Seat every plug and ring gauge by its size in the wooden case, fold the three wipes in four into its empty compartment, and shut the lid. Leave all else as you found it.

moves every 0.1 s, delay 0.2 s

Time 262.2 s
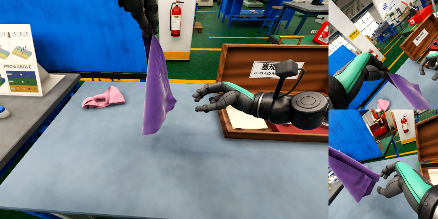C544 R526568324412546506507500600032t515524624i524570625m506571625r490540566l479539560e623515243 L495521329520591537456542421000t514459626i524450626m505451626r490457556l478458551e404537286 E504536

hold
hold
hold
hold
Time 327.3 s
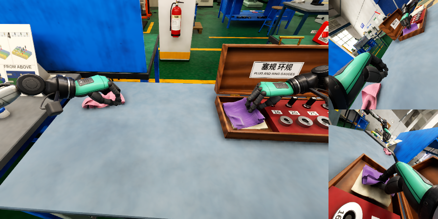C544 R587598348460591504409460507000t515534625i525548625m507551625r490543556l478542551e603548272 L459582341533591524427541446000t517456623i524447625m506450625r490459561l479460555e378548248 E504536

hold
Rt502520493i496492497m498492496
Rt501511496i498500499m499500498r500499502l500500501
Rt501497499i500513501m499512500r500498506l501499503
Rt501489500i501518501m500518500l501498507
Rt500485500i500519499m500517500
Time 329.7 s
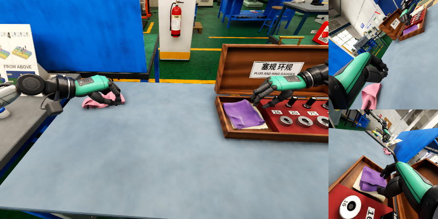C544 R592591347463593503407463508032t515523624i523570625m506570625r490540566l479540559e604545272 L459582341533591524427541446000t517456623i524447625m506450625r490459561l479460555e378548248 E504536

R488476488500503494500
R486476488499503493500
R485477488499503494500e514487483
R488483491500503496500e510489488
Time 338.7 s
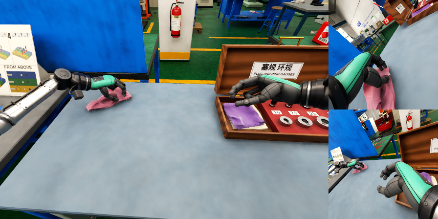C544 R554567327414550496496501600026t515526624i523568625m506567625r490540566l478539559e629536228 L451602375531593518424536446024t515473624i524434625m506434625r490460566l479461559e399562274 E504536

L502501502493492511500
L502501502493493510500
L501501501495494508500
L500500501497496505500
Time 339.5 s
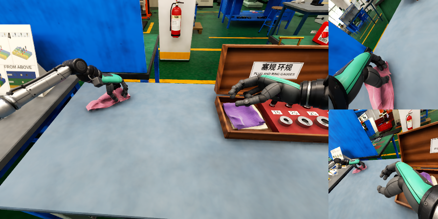C544 R554567327414550496496501600026t515526624i523568625m506567625r490540566l478539559e629536228 L450603376505600505431507428024t515473624i524434625m506434625r490460566l479461559e400554279 E504536

Lt500498500i500503500m500503500
Lt500495500i500505500m500505500
Li500505500m500506500
Lt500496500i500505500m500506500
Lt500496500i500505500m500506500
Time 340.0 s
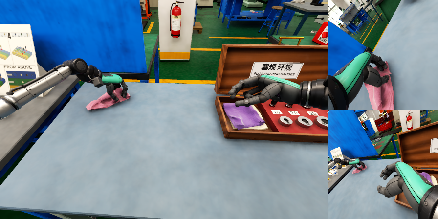C544 R554567327414550496496501600026t515526624i523568625m506567625r490540566l478539559e629536228 L450603376504600505431507428017t515470624i524437625m506437626r490460566l479461559e400554279 E504536

Lt500496500i500506500m500506500
Lt500496500i500506500m500506500
Lt500496500i500506500m500506500
Lt500496500i499506499m500506499
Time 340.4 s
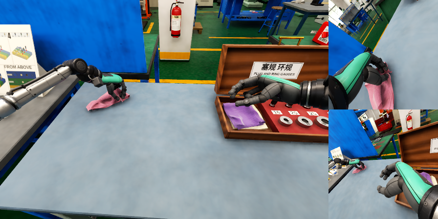C544 R554567327414550496496501600026t515526624i523568625m506567625r490540566l478539559e629536228 L450603376505600505431507428006t515465624i524444626m506445626r490460566l479461559e400554279 E504536

Lt500495500i499506499m500506499
Lt500494500i500505499
Lt500494498i499503499m499504498
Lt501486495i498507497m499508496r500500499l500500499
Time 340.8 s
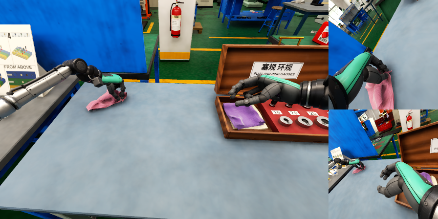C544 R554567327414550496496501600026t515526624i523568625m506567625r490540566l478539559e629536228 L450603376505600505431507428000t515464625i524449626m507449627r490460566l479461559e400554279 E504536

Lt501479492i497509496m498512494r500500497l500500497
Lt502476492i497509497m498512494l501500497
Lr500500497
Lr500500497l501499498
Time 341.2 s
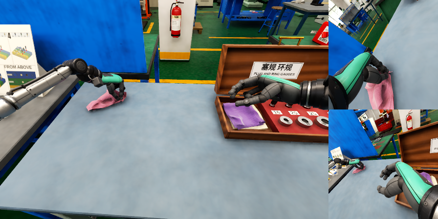C544 R554567327414550496496501600026t515526624i523568625m506567625r490540566l478539559e629536228 L450603376505600505431507428000t514464625i524453625m506450627r490460564l479461557e400554279 E504536

Ll500500498
Lr500500497l500500498
Ll500500498
L500498499m502511494r500499497l500499498
L501495499l500499498
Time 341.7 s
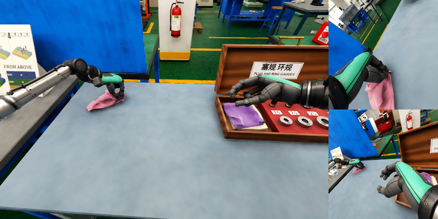C544 R554567327414550496496501600026t515526624i523568625m506567625r490540566l478539559e629536228 L450603376505600505431507428000t515462625i524450626m503451626r491460560l479461554e400554279 E504536

L501491499
L502488498500500499500r499499499l500499499
L502485498501500499500r499499499l500499499
L502484498
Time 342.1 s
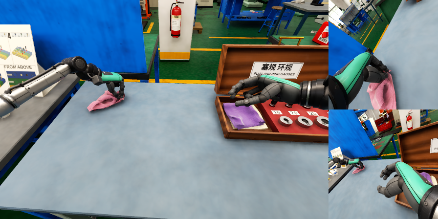C544 R554567327414550496496501600026t515526624i523568625m506567625r490540566l478539559e629536228 L451601375505600505431507428000t515462625i524450626m504451626r491459557l479459552e400553279 E504536

L502484499501500499500r500499499
L503484499
L503484498
L502486498500500499500
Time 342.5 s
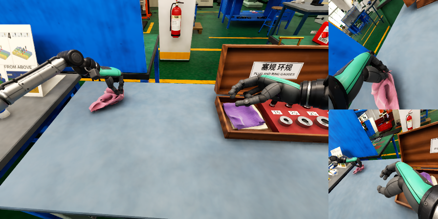C544 R554567327414550496496501600026t515526624i523568625m506567625r490540566l478539559e629536228 L452593375506600507431509429000t515462625i524450626m504451626r490458556l478458551e399551279 E504536

L501490499
L500493499
hold
L500499500
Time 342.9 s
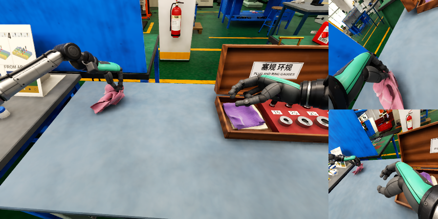C544 R554567327414550496496501600026t515526624i523568625m506567625r490540566l478539559e629536228 L453589374507599507431510429000t515462625i524450626m504451626r490457556l478458551e398550278 E504536

hold
hold
L501496499501500500500
L503490497
L505482494501499499500e494492497
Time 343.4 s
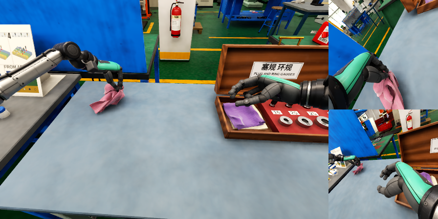C544 R554567327414550496496501600026t515526624i523568625m506567625r490540566l478539559e629536228 L453588374507600507431510429000t515462625i524450626m504451626r490457556l478458551e398550278 E504536

L507476492501499498500e493490496
L508472491502499498500
L509470491502499499500
L509470490502498499500
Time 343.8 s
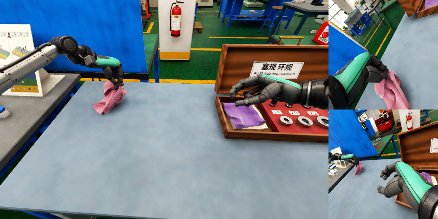C544 R554567327414550496496501600026t515526624i523568625m506567625r490540566l478539559e629536228 L455581372508599509432512428000t515462625i524450626m504451626r490457556l478458551e396547277 E504536

L509470490501498498500
L510471490501499498500
L512472489502499498500
L515476486
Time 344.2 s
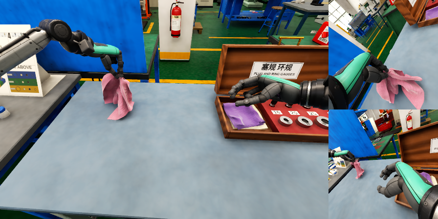C544 R554567327414550496496501600026t515526624i523568625m506567625r490540566l478539559e629536228 L459569368510599512434516427000t515462626i524450626m504451626r490457556l478458551e394544276 E504536

L518479484501499499500
L519480483
L520482482501500499500
L521482482501500499500e500492501
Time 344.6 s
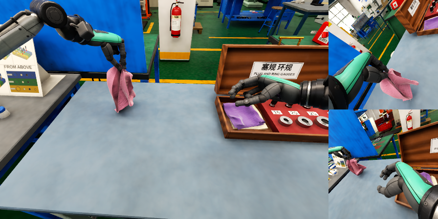C544 R554567327414550496496501600026t515526624i523568625m506567625r490540566l478539559e629536228 L465558363512598514435519426000t515463626i524450626m504451626r490457556l478458551e393541276 E504536

L521482482501499499500
L521482482501499499500
L521482481
L521482482501499499500
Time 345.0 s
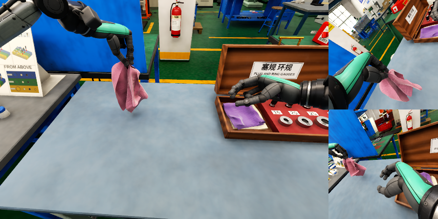C544 R554567327414550496496501600026t515526624i523568625m506567625r490540566l478539559e629536228 L474550355513598516436521426000t515463626i524450626m504451626r490457556l478458551e393538276 E504536

L521482482501499499500
L521482482
L520482482501499499500
L520482481
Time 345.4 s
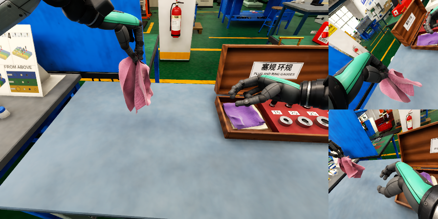C544 R554567327414550496496501600026t515526624i523568625m506567625r490540566l478539559e629536228 L483542347514597518437523425000t515463626i524450626m504451626r490457556l478458551e396536279 E504536

L521482482501500499500
L520482483501500499500
L518484484501499499500e510487507
L514488487
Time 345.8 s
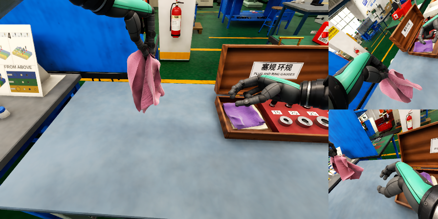C544 R554567327414550496496501600026t515526624i523568625m506567625r490540566l478539559e629536228 L492534339515597519438525425000t515463626i524450626m504451626r490457556l478458551e399532282 E504536

L509492492
L504496496
hold
hold
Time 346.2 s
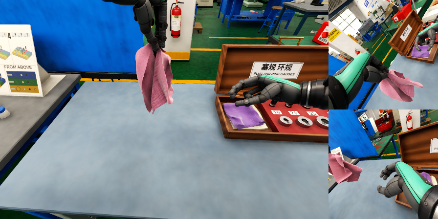C544 R554567327414550496496501600026t515526624i523568625m506567625r490540566l478539559e629536228 L499529334516597520439526425000t515463626i524450626m504451626r490457556l478458551e403528285 E504536

hold
hold
hold
hold
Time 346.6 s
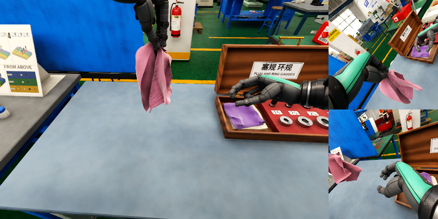C544 R554567327414550496496501600026t515526624i523568625m506567625r490540566l478539559e629536228 L499529333516597520439526425000t515463626i524450626m504451626r490457556l478458551e403528285 E504536

hold
hold
hold
hold
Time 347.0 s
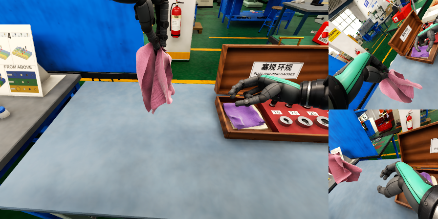C544 R554567327414550496496501600026t515526624i523568625m506567625r490540566l478539559e629536228 L499529333516597520439526425000t515463626i524450626m504451626r490457556l478458551e403528285 E504536

hold
hold
hold
hold
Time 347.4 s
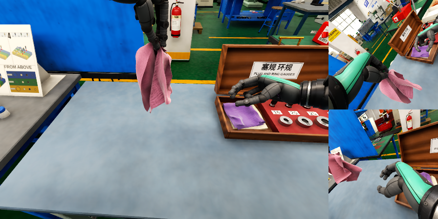C544 R554567327414550496496501600026t515526624i523568625m506567625r490540566l478539559e629536228 L499529333516597520439526425000t515463626i524450626m504451626r490457556l478458551e403528285 E504536

hold
hold
hold
hold
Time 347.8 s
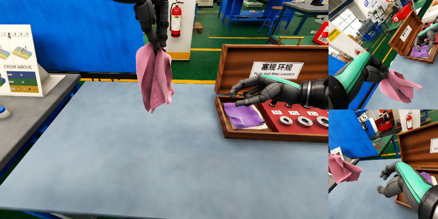C544 R554567327414550496496501600026t515526624i523568625m506567625r490540566l478539559e629536228 L499529333516597520439526425000t515463626i524450626m504451626r490457556l478458551e403528285 E504536

hold
R499499500 L500500500500502500500
R497499500500499501500 L500500501500505500500
R494499500 L499499501501509499500
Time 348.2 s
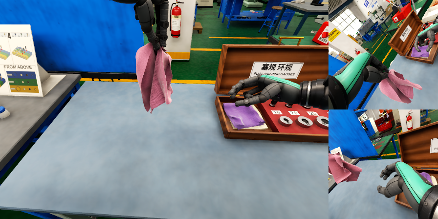C544 R554567327414550496496501600026t515526624i523568625m506567625r490540566l478539559e629536228 L499529333516597520439526425000t515463626i524450626m504451626r490457556l478458551e403528285 E504536

R492499500500499502500 L499499502501513499500
R489498500500498504500 L499500502500516500500
R487498500500498504500 L499500502500517500500
R486498501500498504500 L500500501500517500500
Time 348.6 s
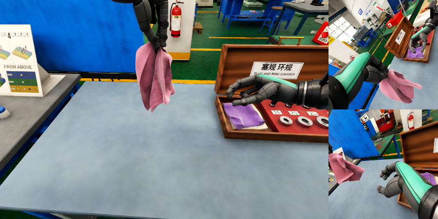C544 R551566327412548494494501600026t515526624i523568625m506567625r490540566l478539559e629536229 L499529334520596518428527436000t515463626i524450626m504451626r490457556l478458551e402530284 E504536

R486497501500498504500e498499510 L500500501500517500500
R486497500500498504500 L500499502500517500500
R486497500500498504500 L500500502500517500500
R485498500499498504500 L500500502500517500500
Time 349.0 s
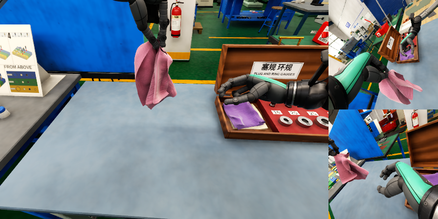C544 R545565328410543491491501600026t515526624i523568625m506567625r490540566l478539559e628537232 L499529334523596513414527456000t515462625i524450626m504451626r490457556l478458551e403533285 E504536

R486497501499498504500 L500500502499518500500
R486498501500498504500 L499499502499517500500
R486498500500497505500 L500499501500517500500
R486498500500497505500 L500500501500517500500
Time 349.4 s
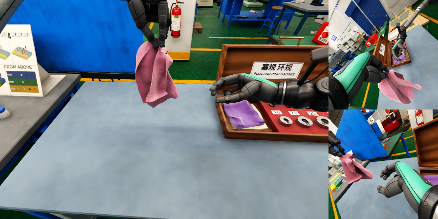C544 R539564328408537488487501599026t515526624i523568625m506567625r490540566l478539559e627538236 L499529335526596505406526480000t515462625i524450626m504451626r490457556l478458551e407535288 E504536

R485497500500498504500e497511507 L500500502500517500500
R486498500499498504500e496512508 L500500502500517500500
R486498500499498504500e497511506 L500500502500517500500
R488497500500498504500e496510507 L500499502500516501500
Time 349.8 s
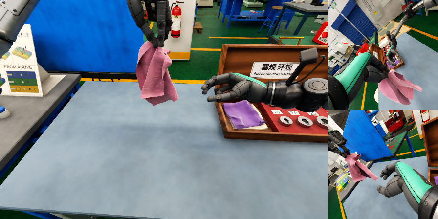C544 R532563328406531484484500599026t515526624i523568625m506567625r490540566l478539559e626541240 L499529336527596499404527505000t515462625i524450626m504452626r490457556l478458551e414536291 E504536

R490498500500499503500e497508505 L500499502501515501500
R493499500500499502500e498506503 L500500501500512500500
R496499500e498505502 L500500500500507500500
R498499500 L500500500500503500500
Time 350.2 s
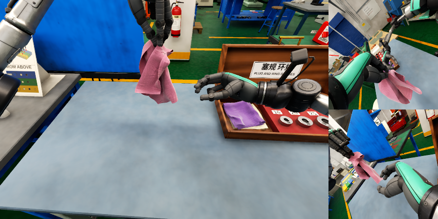C544 R527562328405526482481500598026t515526624i523568625m506567625r490540566l478539559e624545243 L499529336525597493407526527000t515462625i524450626m504452626r490457556l478458551e421534295 E504536

hold
L500500499
hold
hold
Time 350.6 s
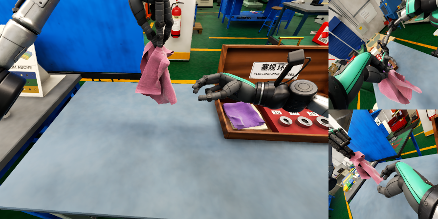C544 R527562328405526481481500598026t515526624i523568625m506567625r490540566l478539559e624547244 L499529337525596491409526531000t515462625i524450626m504452626r490457556l478458551e424533296 E504536

hold
hold
hold
hold
hold
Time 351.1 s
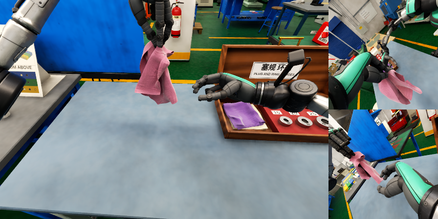C544 R527562328405526481481500598026t515526624i523568625m506567625r490540566l478539559e624546243 L499529336525596491409526531000t515462625i524450626m504452626r490457556l478458551e424533296 E504536

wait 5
R498500498500502501500
R496500496500505502500
R492499493500509503500
R488499490500513503500
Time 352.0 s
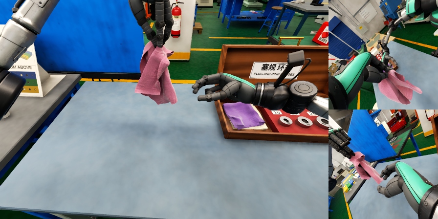C544 R526562328404525484483500599026t515526624i523568625m506567625r490540566l478539559e624546243 L499529336525596491409526531000t515462625i524450626m504452626r490457556l478458551e424533295 E504536

R485499487500515504500
R484497487501516505500
R484497487501516505500
R485498489501515505500
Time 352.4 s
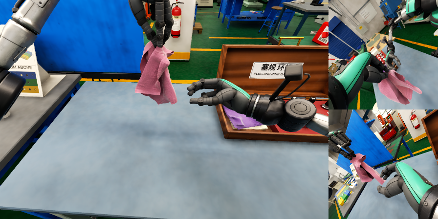C544 R521561324402519503502499600026t515526624i523568625m506567625r490540566l478539559e626544240 L499529336525596491409526531000t515462625i524450626m504452626r490457556l478458551e424533296 E504536

R485501491500513504500
R484501494499511503500
R483500496500508502500
R483500498500507501500
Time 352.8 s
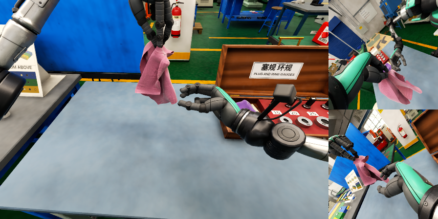C544 R514560320404512523523499597026t515526624i523568625m506567625r490540566l478539559e625539243 L499529336525596491409526531000t515462625i524450626m504452626r490457556l478458551e424533296 E504536

R483500499500506502500
R483500499500506502500
R483499499500506502500
R484499499500505501500
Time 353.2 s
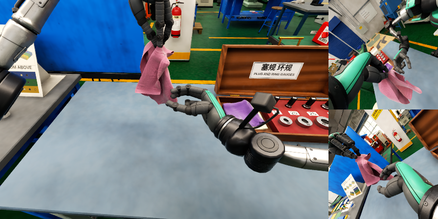C544 R507560320406510533533499594026t515526624i523568625m506567625r490540566l478539559e621541252 L499529336525596492409526531000t515462625i524450626m504452626r490457556l478458551e424533296 E504536

R488499499500504501500
R493499500500503501500
R497500500
hold
